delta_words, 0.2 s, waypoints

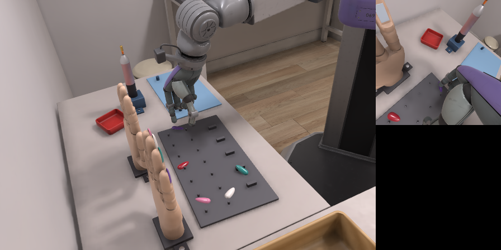R -62 452 605, 8 89 -45, -54 42 73, 43, tips 15 5 121, 15 90 122, 6 37 86, -8 32 78, -18 32 70. Base. Camera 1312, -7 61 79, 99 11 0

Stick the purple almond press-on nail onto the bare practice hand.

R right 1 down 6 near 3 tipaway 17 cw 9 tipright 2 close 1t500500500i499500499m500500500r500500499l500500500 B500500500
